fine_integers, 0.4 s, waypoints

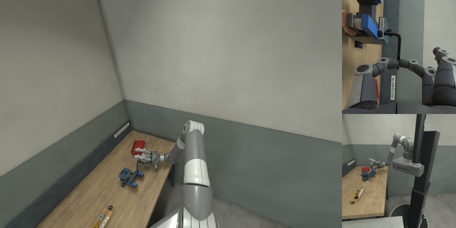R 604 90 144, 34 94 2, -1 -2 100, 0, tips 0 -13 158, 30 95 176, 0 8 161, -30 95 176. Base. Camera 18 115 937, 73 -39 -56, -47 -88 0
60431,8974,14427,3509,20025,20507,0,0,-1258,15826,3034,9540,17593,0,805,16062,-3034,9541,17592,0,0,0

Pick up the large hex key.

60645,8888,14212,3517,20032,20507,48,0,-68,15077,3034,9555,17582,0,-1149,14713,-3034,9554,17583,28,0,2
